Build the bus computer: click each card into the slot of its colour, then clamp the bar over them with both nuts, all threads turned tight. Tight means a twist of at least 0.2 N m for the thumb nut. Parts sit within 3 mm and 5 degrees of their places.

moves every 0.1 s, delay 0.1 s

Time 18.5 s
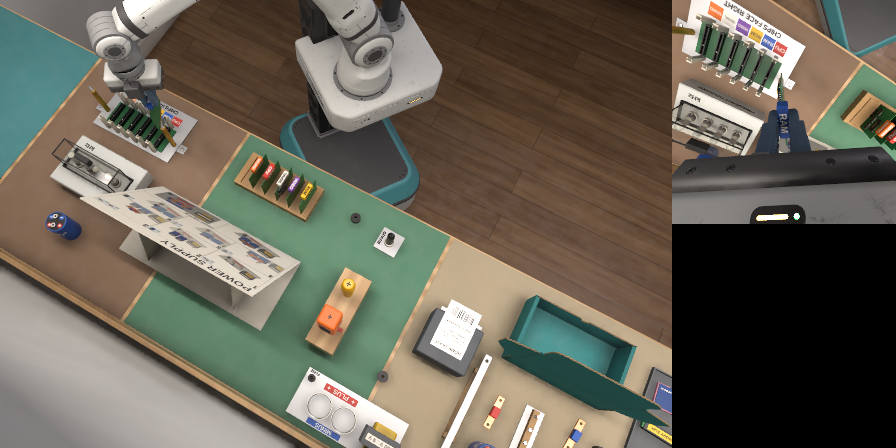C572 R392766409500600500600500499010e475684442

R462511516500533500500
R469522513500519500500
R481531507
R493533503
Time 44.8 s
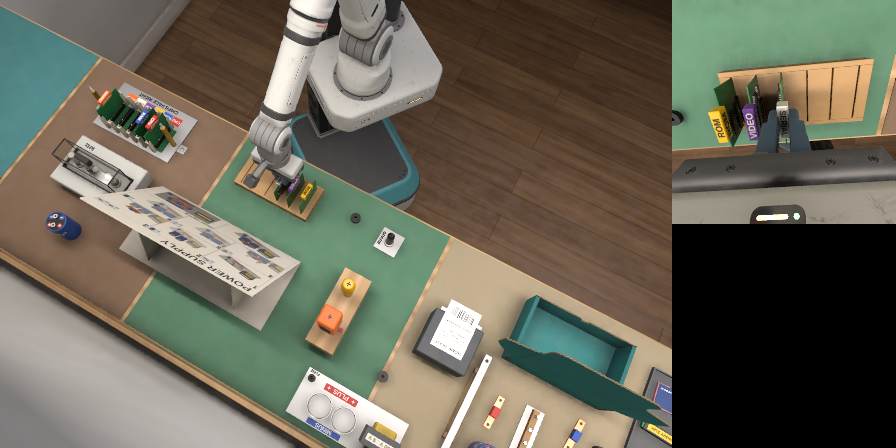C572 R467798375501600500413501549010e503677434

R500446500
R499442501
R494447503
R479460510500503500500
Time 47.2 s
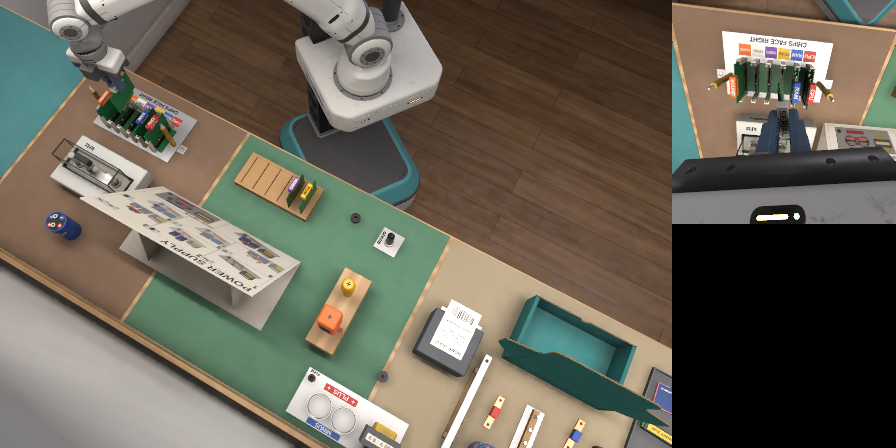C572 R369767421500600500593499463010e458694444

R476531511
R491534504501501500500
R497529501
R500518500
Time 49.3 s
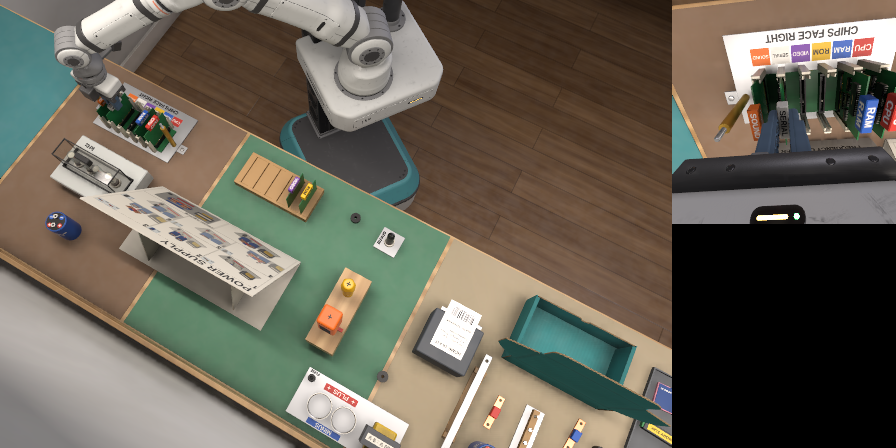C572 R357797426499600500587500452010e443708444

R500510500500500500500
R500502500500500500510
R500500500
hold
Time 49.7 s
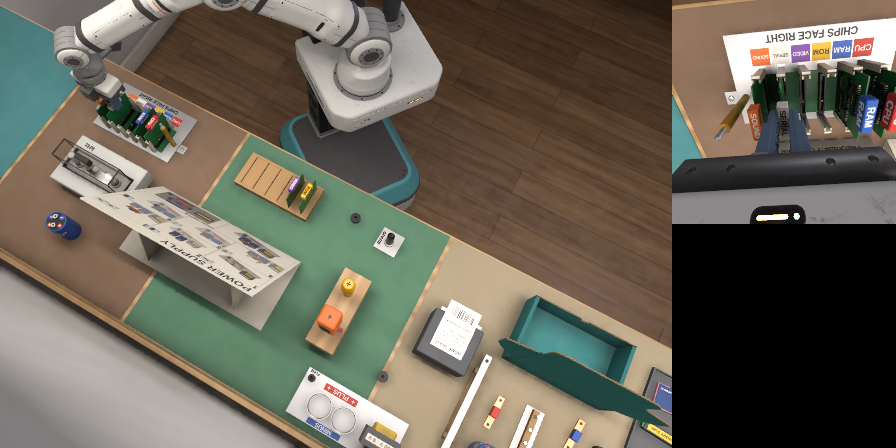C572 R357797426500600500587500452012e443708444

R500499500
hold
hold
hold
R500489500
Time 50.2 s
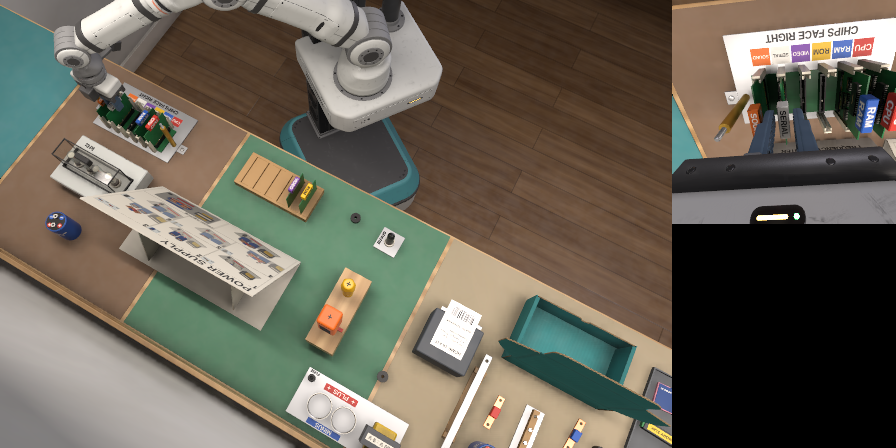C572 R357797426500600500587500452020e443708444

R502477499
R508463496
R519459491500498500500
R536466483500490500500
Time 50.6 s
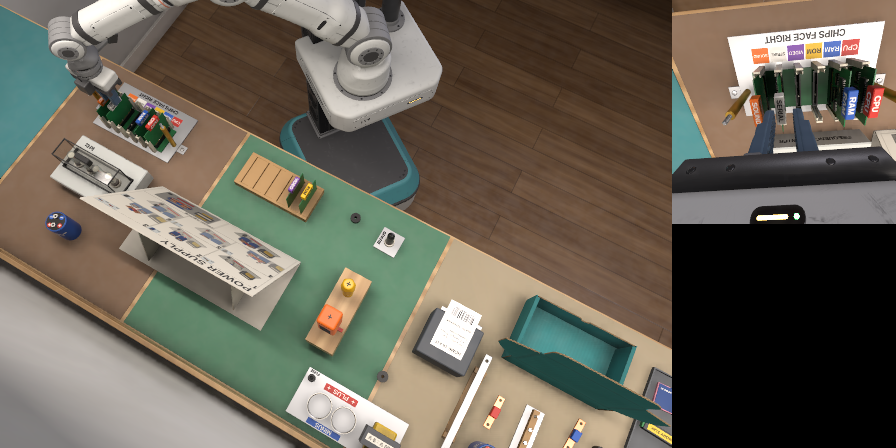C572 R359787425499600500588500452020e446705444

R551479476500480500500
R558491472500466500500
R558497472500455500500
R556500474501448500500
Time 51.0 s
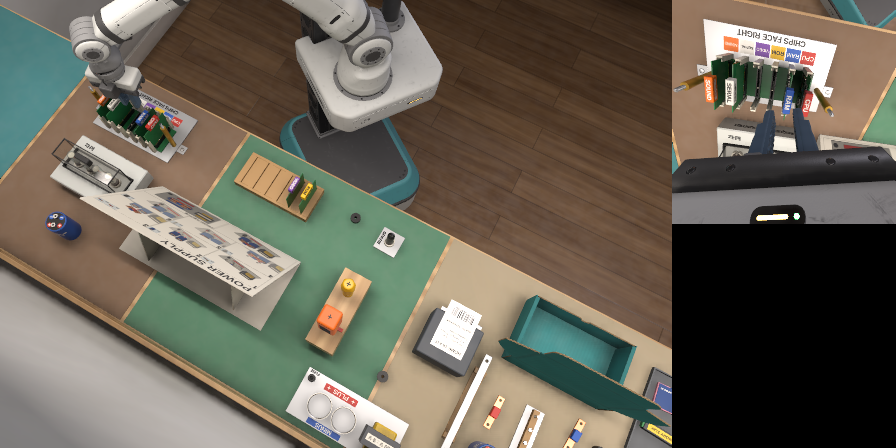C572 R379780416499600500599501484020e461692442

R555500474501447500500
R555500474500447500500
R555500473500447499500
R555500474500447499500
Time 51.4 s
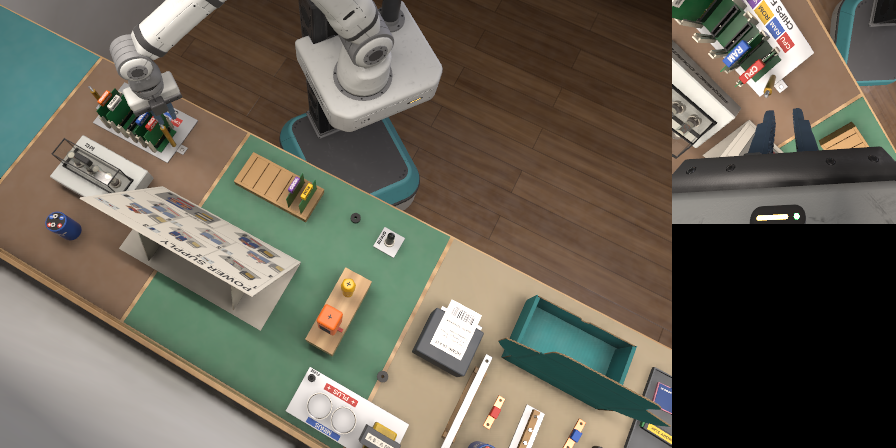C572 R401780405499600500584501554020e477683441

R555500473500448500500
R556500474500448500500
R556500474500447500500
R555500474500447500500
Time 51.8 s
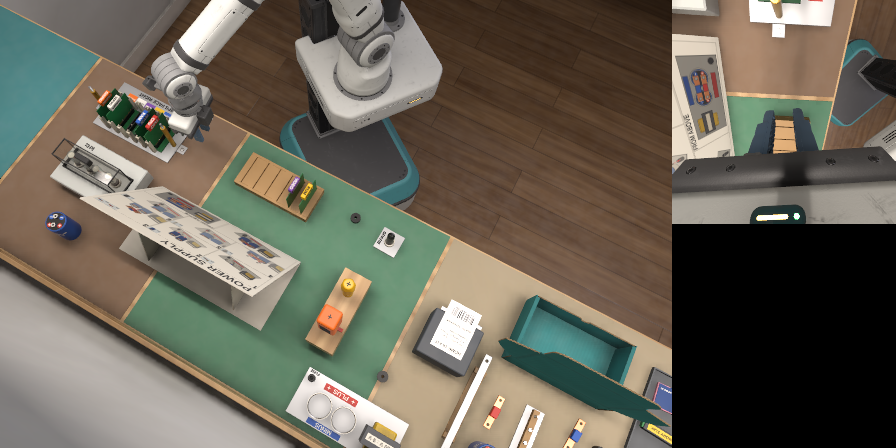C572 R423780395499600500527500596020e490678441

R555500473500447499500
R555500473500447499500
R555500473500448500500
R557500473500449500500
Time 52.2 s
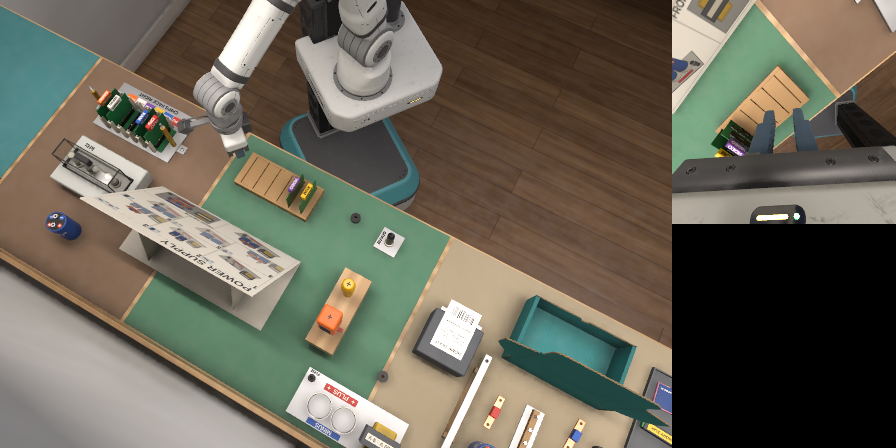C572 R445780384500600500455500589020e501675442

R559501472500453500500
R557506473500467499500
R551513476500481499500
R534520483
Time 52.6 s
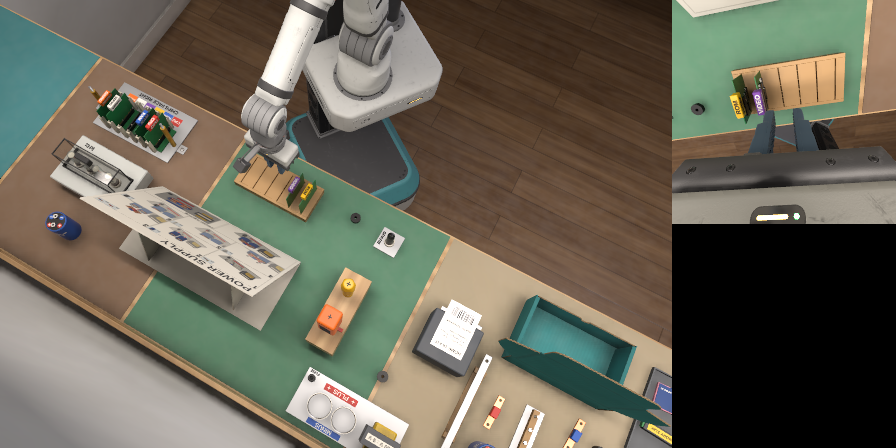C572 R468781374500600500415499552020e508674443

R517522490
R505515496
R501506499
R500501500500500500500
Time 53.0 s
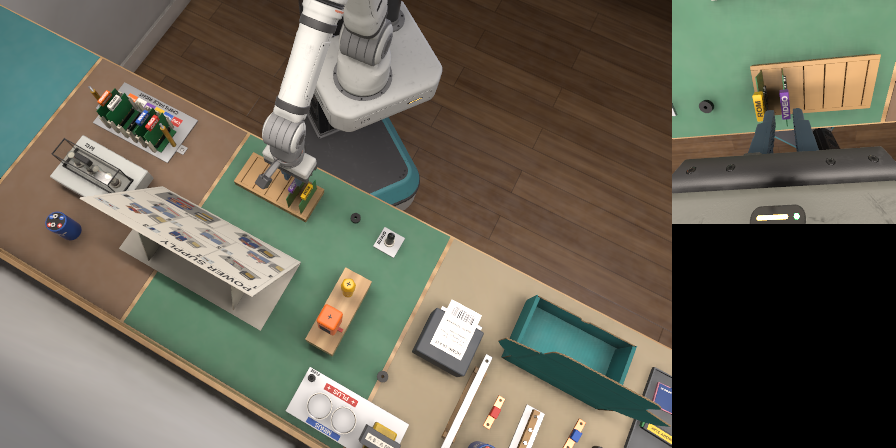C572 R475788370500600500413500549020e508675438

hold
R500500500
R500505500
R500515500
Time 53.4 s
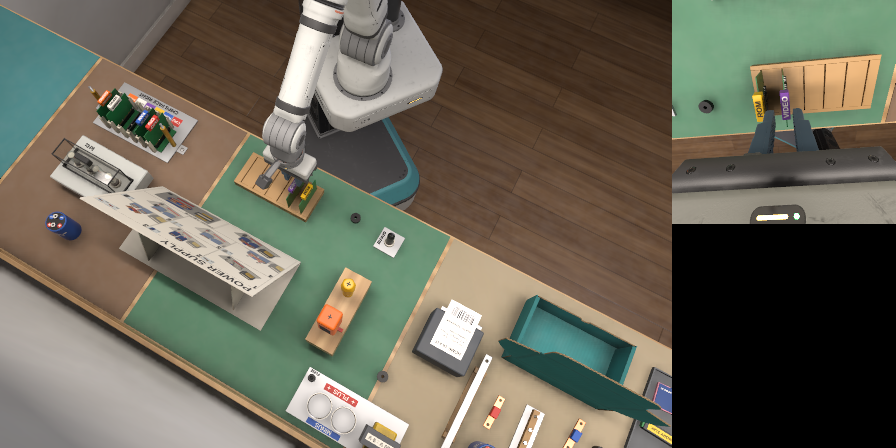C572 R475788370500600500413500549020e508675438

R499524500
R499527500
R499521501
R500511501
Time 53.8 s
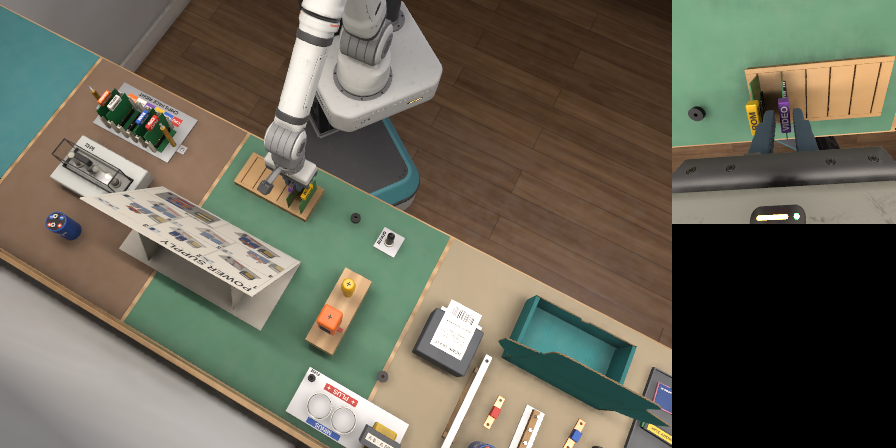C572 R474798371500600501413500549020e505677433

hold
hold
R500499499499500500479
hold
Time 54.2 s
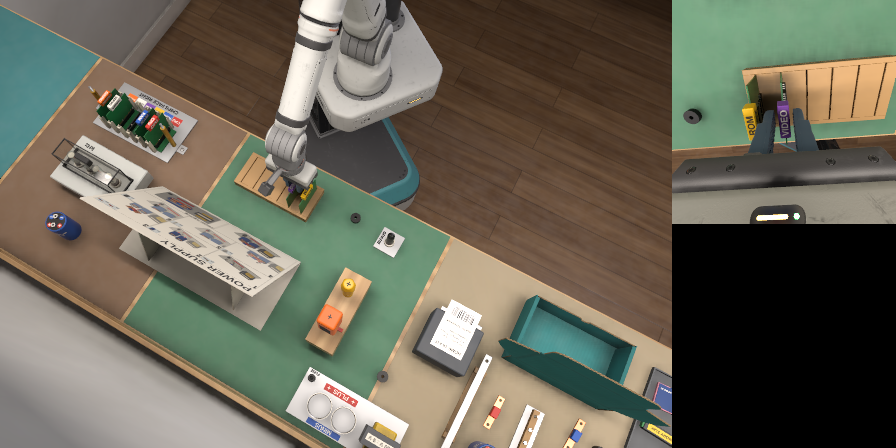C572 R474799371500600500413500549020e505677432

R500500500
hold
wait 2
R500489500
R500477500
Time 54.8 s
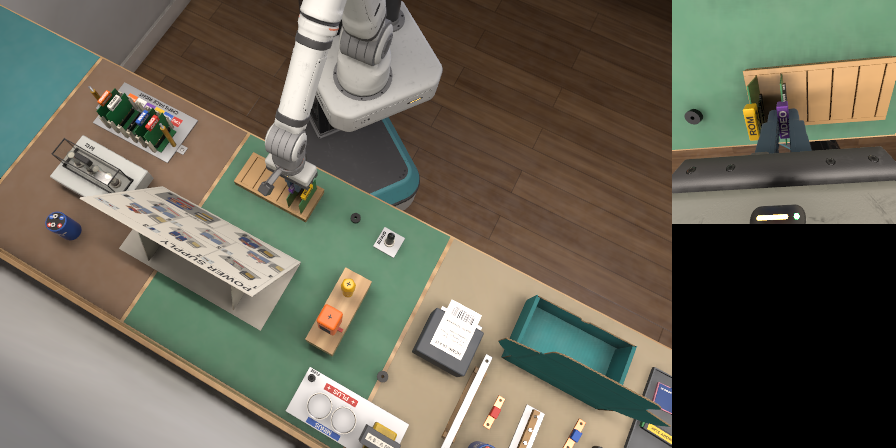C572 R474799371500600500413500549010e505677432

R500459500
R500448501
R499443501
R496447503
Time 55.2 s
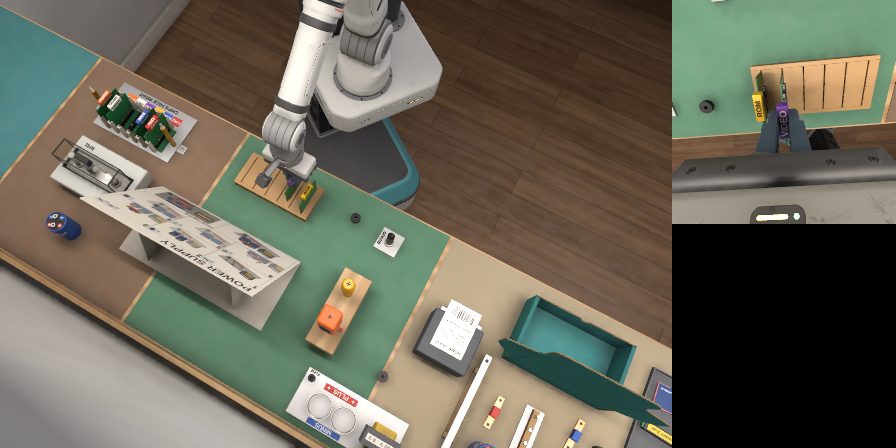C572 R474785371500600500413500549010e509675440

R483459508
R468471515
R451485522
R441494527
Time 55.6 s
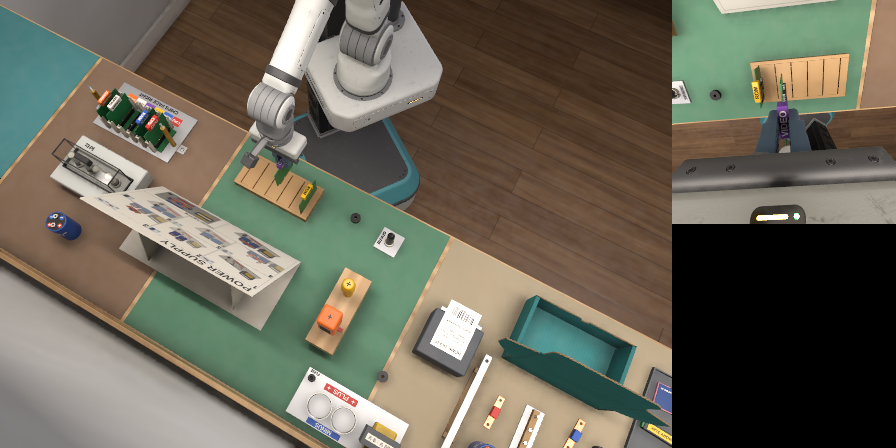C572 R468768374500600499413501549010e512673448

R436499530
R436500531501499501500
R436500530
R435501530
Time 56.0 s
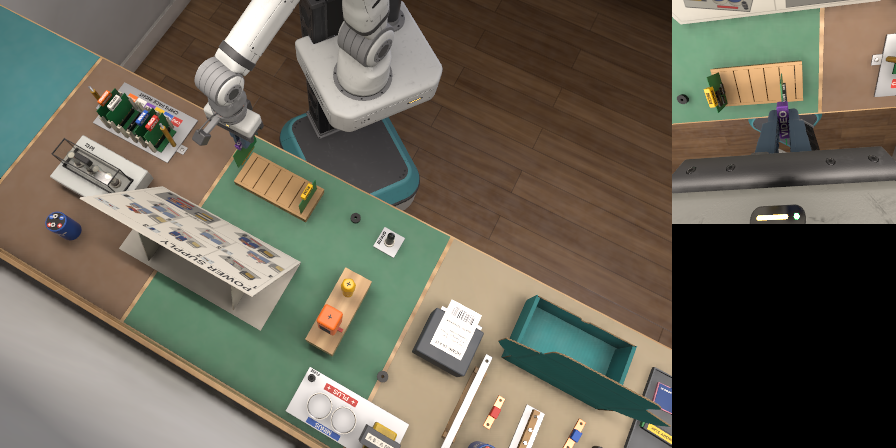C572 R444766385501600500413501549010e505674447

R435501530
R435501530
R436501530
R435501530
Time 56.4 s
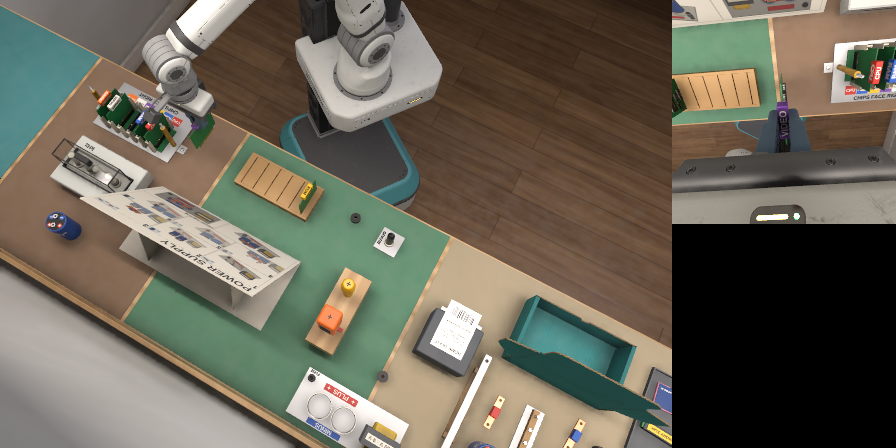C572 R419766397501600500412501548010e493677444

R435501530
R435501530
R436501530
R437502530
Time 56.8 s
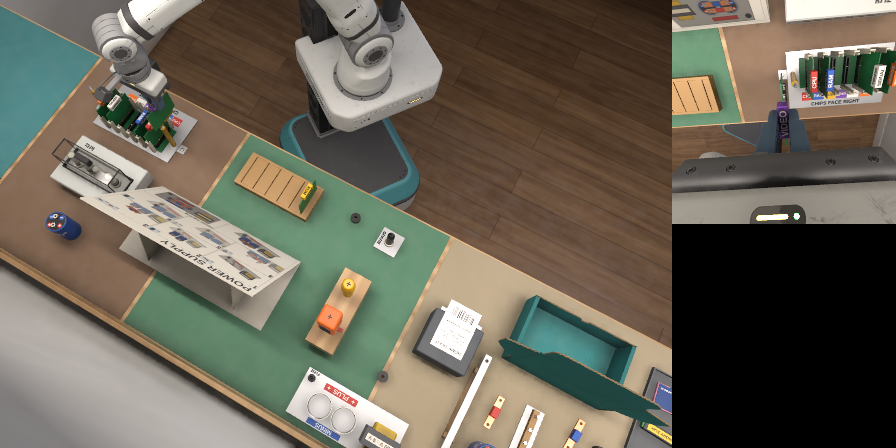C572 R393766409501600500412501548010e476683442

R439506528
R445512525
R461523518
R479532510500500501500
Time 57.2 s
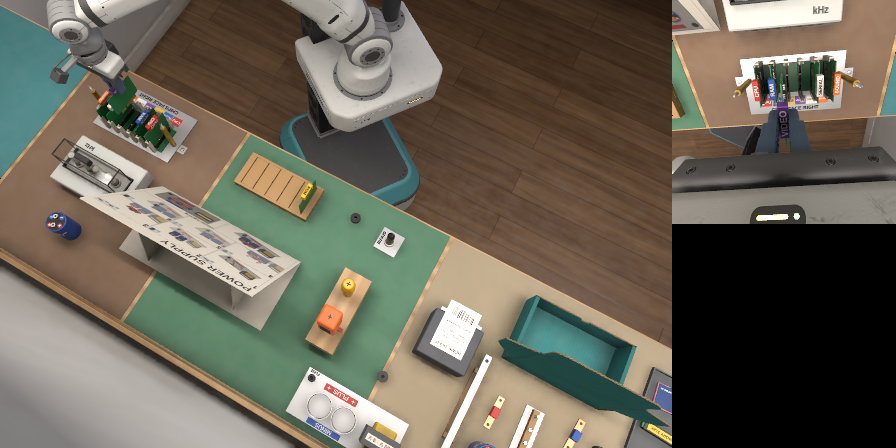C572 R370768420501600500412501548010e458694443

R492534503
R498529500
R500517499
R500506499
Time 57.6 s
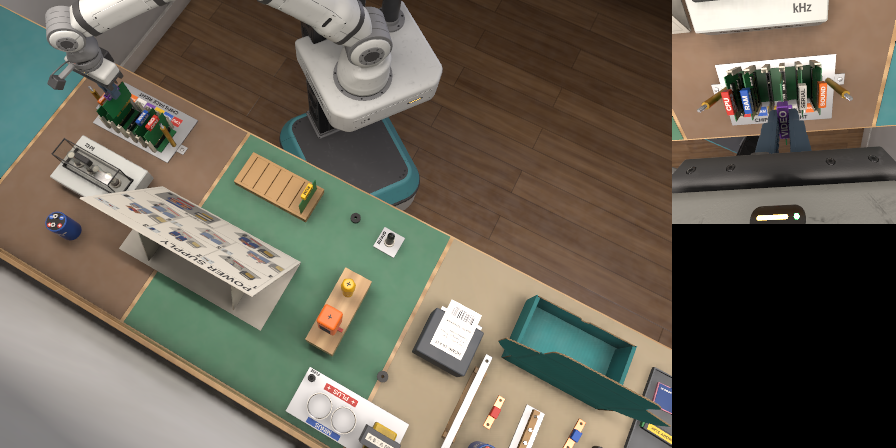C572 R364780423501600500412501548010e452699444

hold
hold
R501508500
R501517501
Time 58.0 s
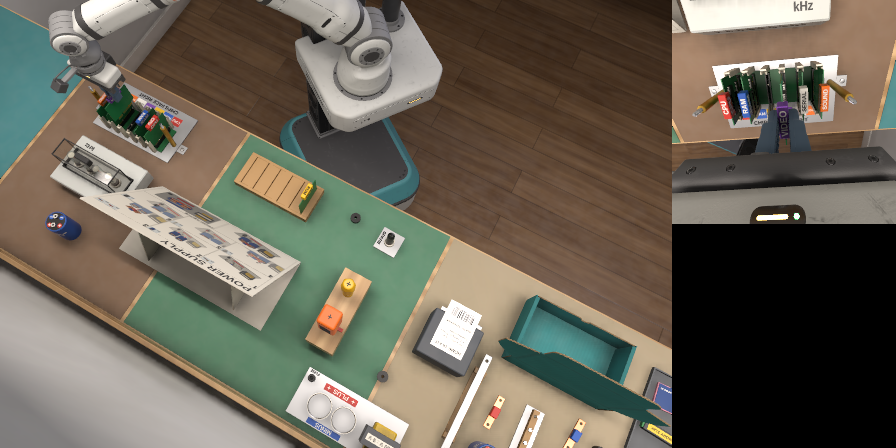C572 R364782423500600500412500548010e451700443

R501526501
R500528501
R500530500
R500531500
